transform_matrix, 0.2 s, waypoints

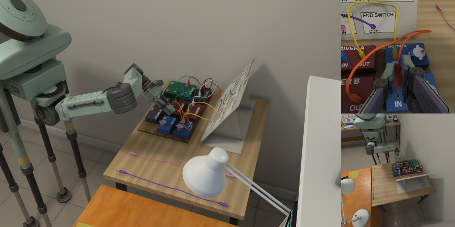R 562 390 106, 79 8 -61, 12 -99 2, 9. Base. Camera 1243 -664 1059, -43 66 -61, 84 54 0
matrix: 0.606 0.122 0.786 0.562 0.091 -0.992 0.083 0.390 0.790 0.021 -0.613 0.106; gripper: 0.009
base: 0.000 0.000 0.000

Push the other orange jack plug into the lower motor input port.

matrix: 0.609 0.123 0.783 0.569 0.092 -0.992 0.084 0.389 0.788 0.021 -0.616 0.091; gripper: 0.000
